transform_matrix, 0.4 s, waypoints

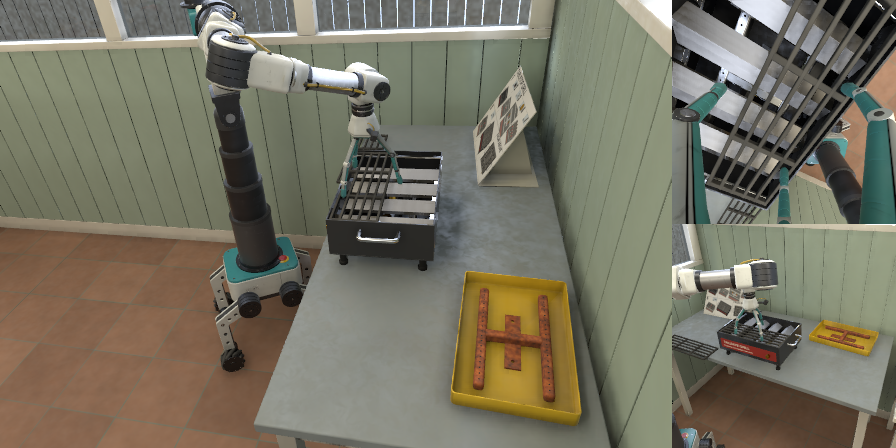R 324 -498 173, -1 0 -100, -87 49 1, 175, tips 0 -96 199, 83 48 199, -83 48 199. Base. Camera -66 -1710 908, 19 80 -57, 95 -29 -9
matrix: -0.488 -0.873 -0.009 0.324 -0.873 0.488 0.001 -0.498 0.003 0.009 -1.000 0.173; gripper: 0.175; thumb: 0.000 -0.096 0.199; index: 0.083 0.048 0.199; middle: -0.083 0.048 0.199
base: 0.000 0.000 0.000

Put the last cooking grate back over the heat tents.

matrix: -0.487 -0.873 -0.011 0.329 -0.873 0.487 0.001 -0.477 0.005 0.010 -1.000 0.215; gripper: 0.149; thumb: 0.000 -0.080 0.200; index: 0.069 0.040 0.199; middle: -0.068 0.040 0.199
